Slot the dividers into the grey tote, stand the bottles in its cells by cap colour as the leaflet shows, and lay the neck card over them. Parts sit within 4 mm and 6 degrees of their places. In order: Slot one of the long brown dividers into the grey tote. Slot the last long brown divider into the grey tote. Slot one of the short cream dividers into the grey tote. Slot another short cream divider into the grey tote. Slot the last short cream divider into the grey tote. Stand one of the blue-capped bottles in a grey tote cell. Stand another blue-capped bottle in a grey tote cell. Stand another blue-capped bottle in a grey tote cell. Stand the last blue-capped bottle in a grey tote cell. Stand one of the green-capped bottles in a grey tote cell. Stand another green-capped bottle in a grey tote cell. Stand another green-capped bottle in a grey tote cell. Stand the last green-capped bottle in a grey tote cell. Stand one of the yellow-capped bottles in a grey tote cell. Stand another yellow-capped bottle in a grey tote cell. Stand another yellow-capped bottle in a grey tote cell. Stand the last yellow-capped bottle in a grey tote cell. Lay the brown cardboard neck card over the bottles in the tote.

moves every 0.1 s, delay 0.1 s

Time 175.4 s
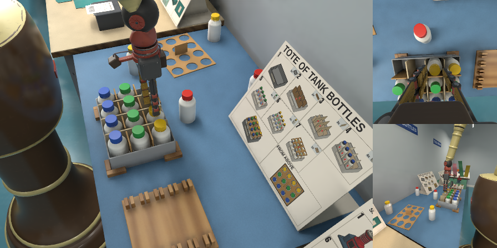C549 R476651412502600499531499405045e429486419

R484485547
R483492551500500500505
R482497552
R481500552501499501500
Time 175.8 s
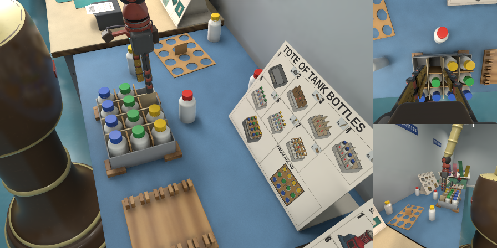C549 R471646429502600498531498405049e425482429

R482500552502499501503
R482500551502500501505
R482501551
R482501552
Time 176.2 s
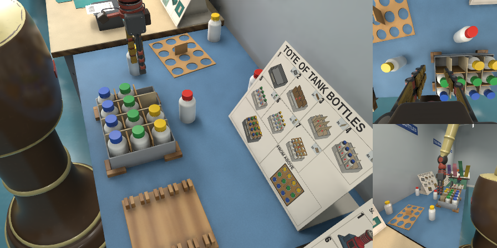C549 R463647454501600498531498405053e421482445

R483501552
R483501551502500501500
R483501549
R484501545
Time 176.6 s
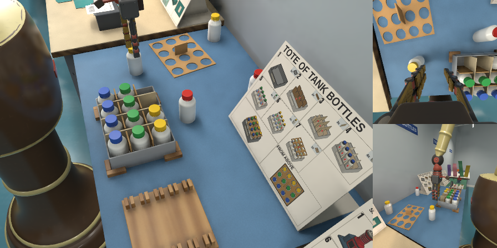C549 R456648476501600499531498405053e417483458

R488501535
R492500523
R496499511
hold
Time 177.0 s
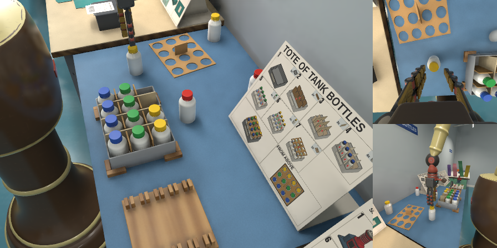C549 R452648490501600499531499405054e415484465

hold
R499499499
hold
hold
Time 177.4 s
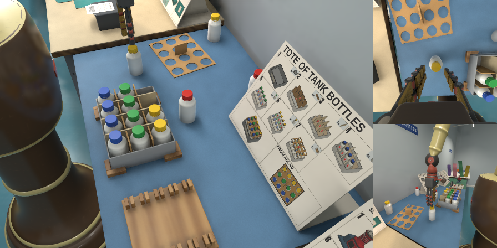C549 R452648490500600500531500405053e416484465

hold
hold
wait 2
R500498498
R500498497
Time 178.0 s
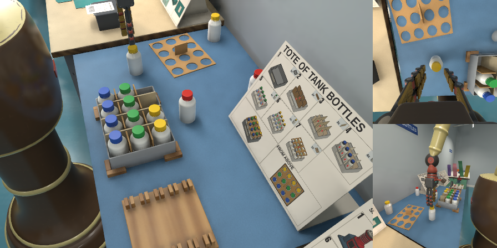C549 R452648490500600500531500405053e416484465

hold
hold
hold
R500505498
R501511497
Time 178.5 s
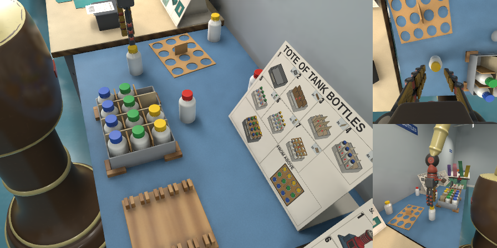C549 R452648490500600500531500405053e416485465

R501515496
R501515497501500500471
R499515497
R500511498
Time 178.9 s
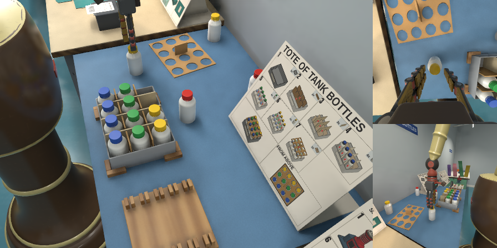C549 R453656489500600500531500405053e420490466

R499506499
R499501499
hold
hold
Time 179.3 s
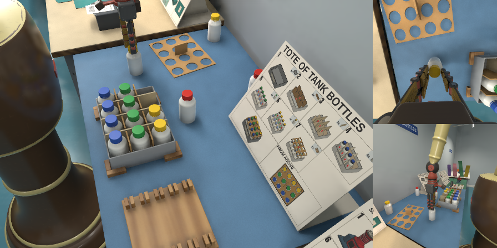C549 R453658489500600500531500405033e421492467

hold
R500498499500500500492
hold
hold
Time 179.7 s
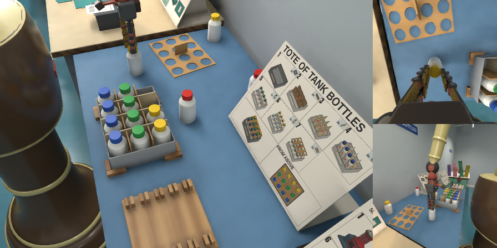C549 R453658489500600500531500405032e421492467

hold
R499487498
R500475495
R505467481
R510466465
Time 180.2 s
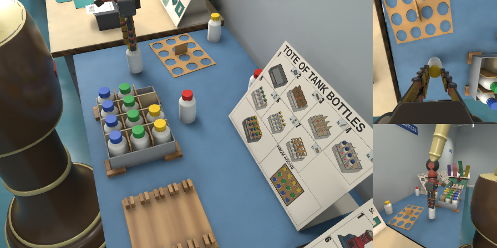C549 R453653488500600501531500405032e419488465

R514468456
R515472452
R516475451
R516475450
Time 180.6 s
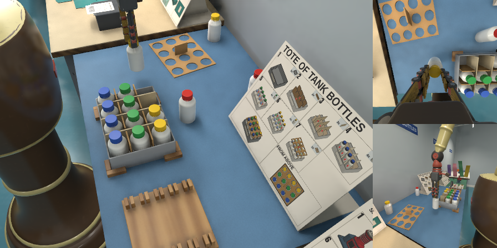C549 R459639469500600502531502405032e415476448

R515476449
R514477448
R516479448
R516483447
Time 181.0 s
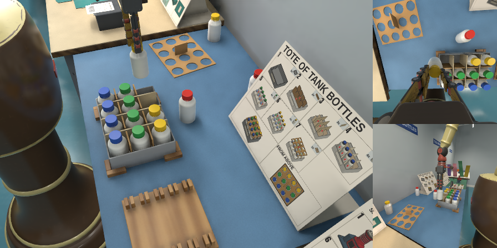C549 R465630448500600502532502405032e412470435

R516491448
R515499453
R510509467498500500500
R504514483
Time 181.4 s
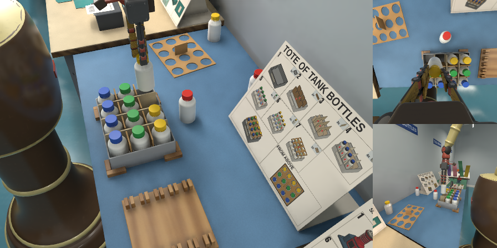C549 R471627427500600502531502405032e415471426

R500511495
R500504499
hold
R498499500
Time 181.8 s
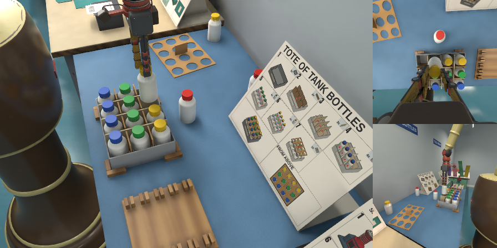C549 R472631425500600500532500405032e417473426

hold
hold
hold
hold
hold
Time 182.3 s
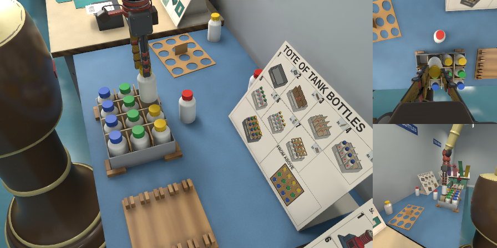C549 R472632425500600500532500405032e417473426

R499498501
hold
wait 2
R498503501
R498508501500500499500
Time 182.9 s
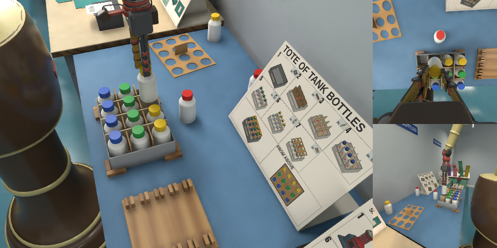C549 R472632425500600500532500405032e418473426

R498510501
R499509500501500499500
R499509500501500499500
R499510499
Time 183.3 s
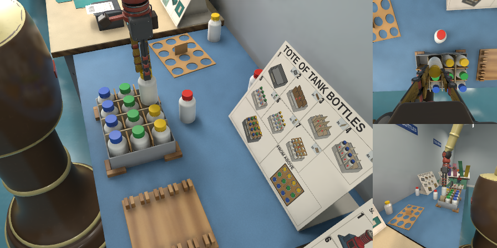C549 R472636425501600501531501405032e420476426

R499510499
R499509500
R499509500
R499510500
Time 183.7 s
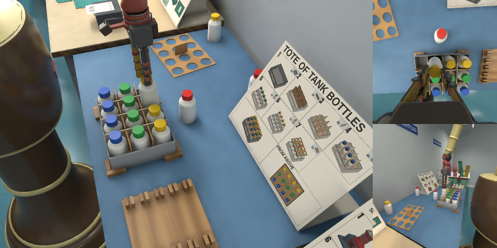C549 R472641425501600501531500405032e423479426

R498515500
R498520500
R499524500
R500523500
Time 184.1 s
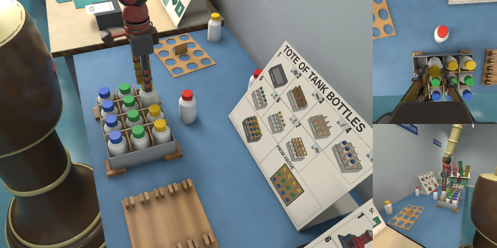C549 R471648425501600501531501405032e427484425

R498518500
R498512500500500499514
R499506500500500499513
R499503500
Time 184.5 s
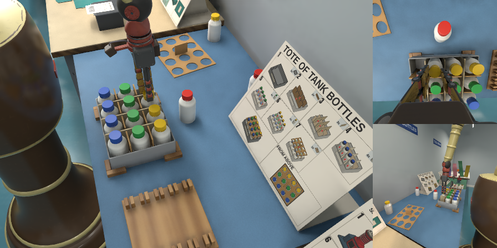C549 R472657425501600501531500405032e432491425

hold
hold
R499498500
hold
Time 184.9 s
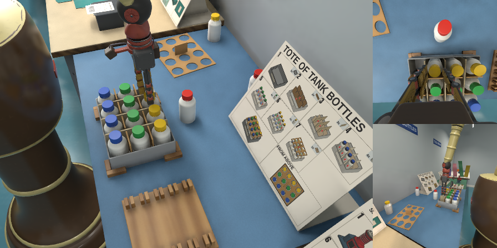C549 R472657425501600501531500405045e432491425

hold
hold
R499487501
R501477504500500500504
R508473518
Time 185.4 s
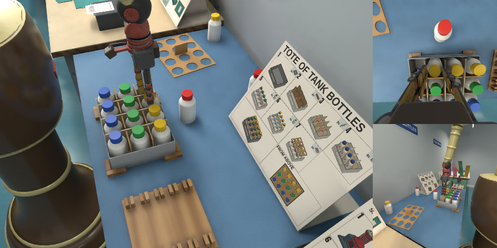C549 R472654426502600501531500405045e430487426

R515478534
R521485546
R523491550
R522496550
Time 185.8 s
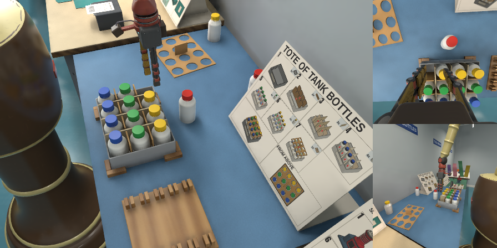C549 R479647440501600500531500405049e430485436

R522497550
R522499549
R522499549501500500504
R522500549
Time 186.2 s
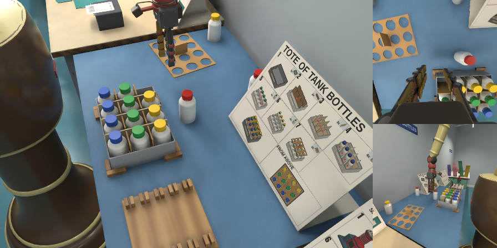C549 R490646462501600500531499405049e434490448

R523500550
R523500550
R523499549501500500500
R523499549
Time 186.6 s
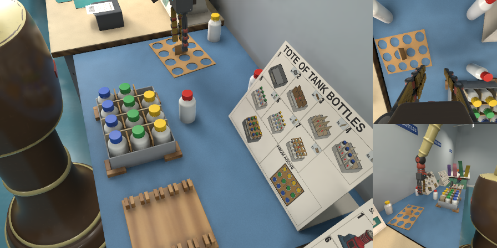C549 R500647483501600500531499405053e439497460

R523499549
R523500548
R523500548
R523500548
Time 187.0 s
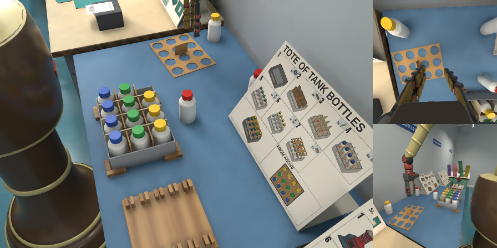C549 R511647504500600500531500405053e443507471

R523499549
R523499548
R522499548
R522499546
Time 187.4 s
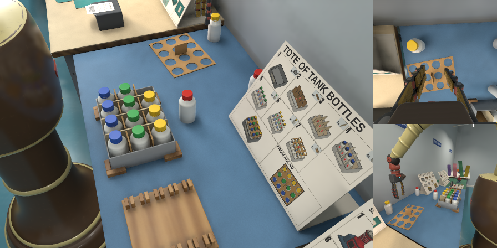C549 R522648526500600500531500405053e447521481

R520499543
R515499532
R509499520501500500500
R504498508
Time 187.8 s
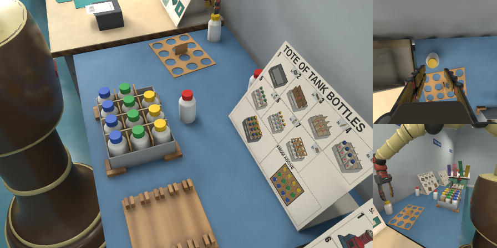C549 R530648542500600499531500405053e450536488

R501497502
hold
hold
hold
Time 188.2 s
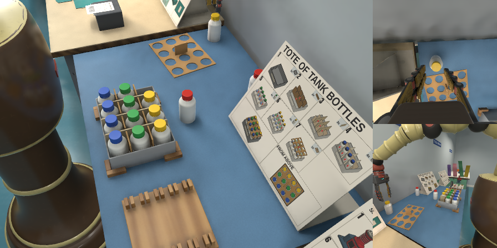C549 R531648544500600500531500405053e450537488

hold
hold
hold
R499497496
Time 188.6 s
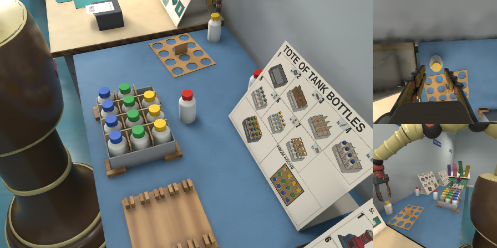C549 R531648544500600500531500405053e450537488

hold
hold
R498498498
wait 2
R499504497
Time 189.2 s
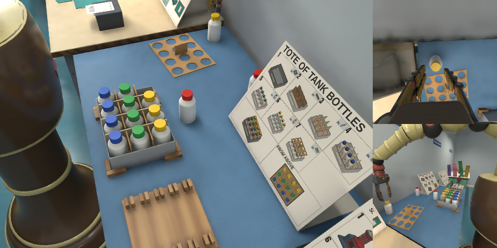C549 R531648544500600500531500405053e450537488

R500510497500500499500
R500515496
R501515498500500499471
R499515497
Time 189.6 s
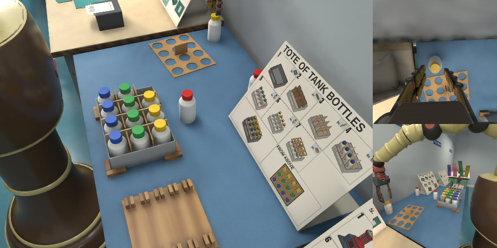C549 R531652543500600500531500405053e451540488

R498512498
R499506498
hold
R499497498
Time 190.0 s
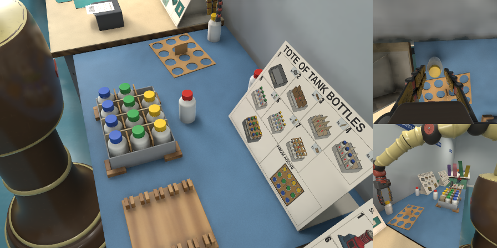C549 R532659543501600500531500405048e451544489

hold
hold
hold
R498486498
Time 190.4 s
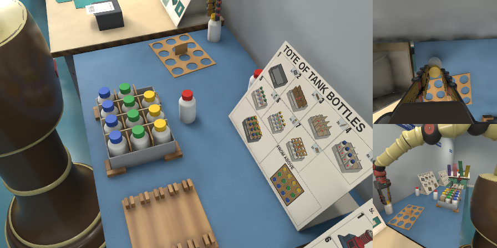C549 R531658543501600500531500405032e451544489

R497475495
R490471483500500500500
R480476467
R474480457
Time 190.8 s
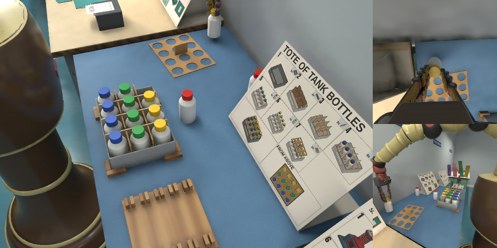C549 R530651540501600500532499405032e450534487

R472483453
R471488452
R471490452
R471491452
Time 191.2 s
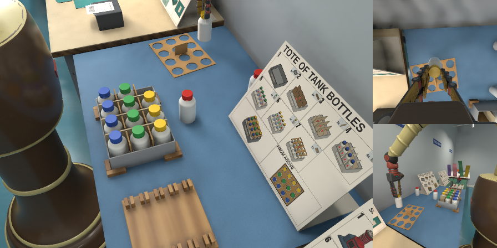C549 R517644519501600500531500405032e443508475

R471490451
R470490451
R470490450
R471491451
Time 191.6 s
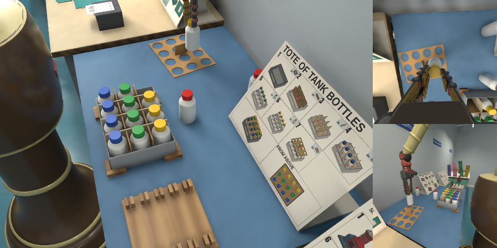C549 R504641499501600500531500405032e436495464

R472491451
R471491451
R471491451
R471491451
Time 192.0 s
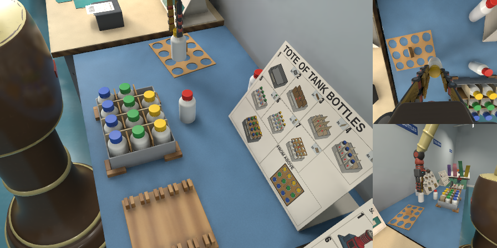C549 R491638479501600500531500405032e429484453

R471490451
R471491451
R471491452
R472491453
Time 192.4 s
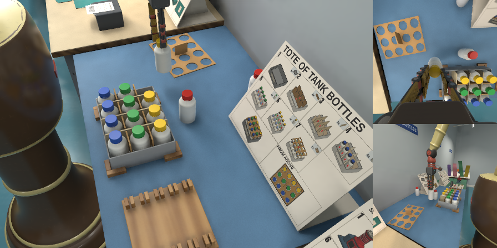C549 R478634459501600500531500405032e421476442

R474491455
R479493464
R485495475
R493497487
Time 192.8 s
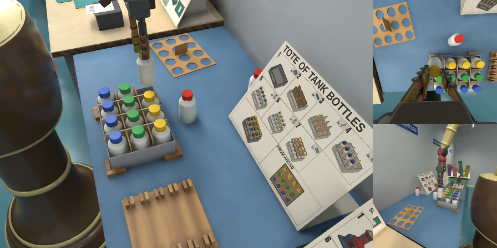C549 R468631442501600501531500405032e415472434

R498498495
hold
R499498499
hold
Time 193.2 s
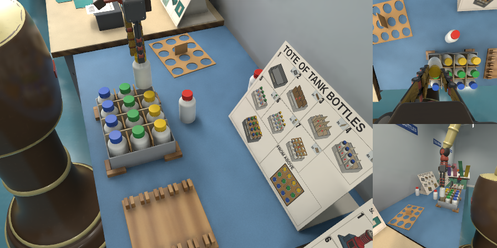C549 R467631440500600500531500405032e415472434

hold
hold
hold
hold
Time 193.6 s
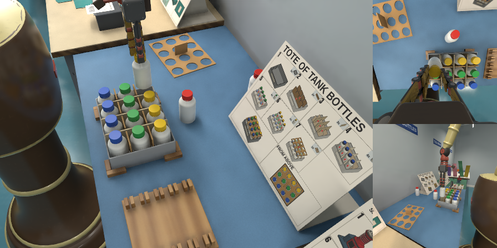C549 R467631440500600500531500405032e415471433

hold
R499499500
R499499501
hold
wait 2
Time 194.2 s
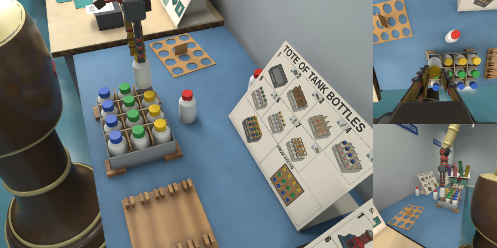C549 R467631440500600500531499405032e415472434

R499503499
R499508498
R499510499501500499500
R500510499501499498500
R499510499
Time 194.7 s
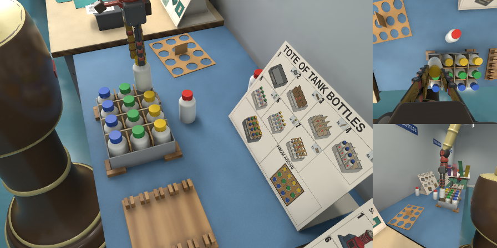C549 R467635440501600500532500405032e417474434

R498509499
R499509500
R499509500
R499510500
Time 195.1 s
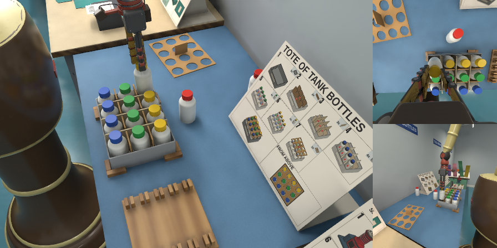C549 R467639440502600500532500405032e419476434

R499510499
R499515499
R499520499
R499523500
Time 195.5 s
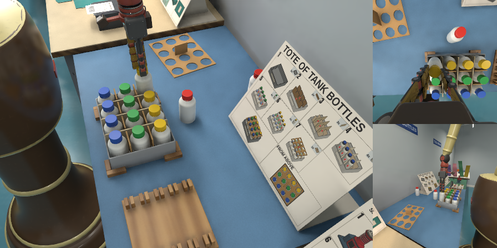C549 R467646440502600500532500405032e425482435

R499523500
R499518500
R498512499500500500514
R499506499
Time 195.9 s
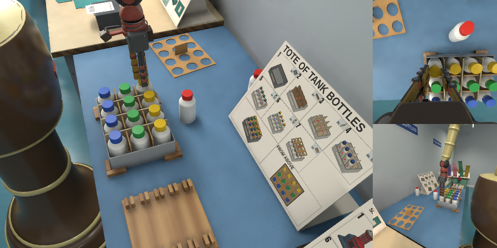C549 R467655440501600500532500405032e429488435

R499503499
hold
R499499500
hold
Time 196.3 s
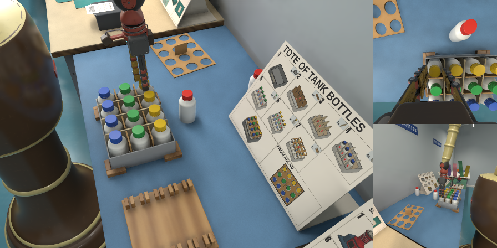C549 R467657440502600500532500405046e431490435

hold
hold
hold
R499487499
R500476502500500499497
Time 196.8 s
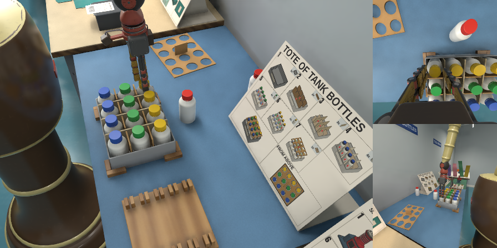C549 R467657440501600500532500405046e431490435

R505474516500499499500
R510481531500498500494
R515494544500498501500
R517505551500498501493
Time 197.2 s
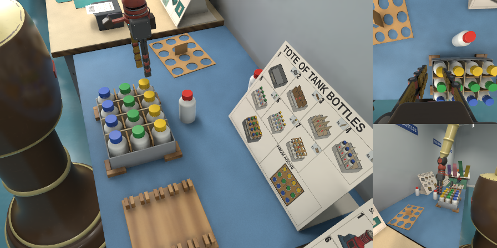C549 R470648449502600500534499406041e426484439

R518511552500497501500
R517511551501497500497
R516510551501497500500
R516510551501497500497
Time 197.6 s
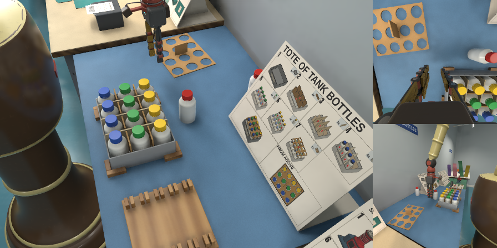C549 R479654474501600499538499407034e432492455

R517511551501497500500
R517512550502497500500
R518511550502497500500
R518511550501497500500
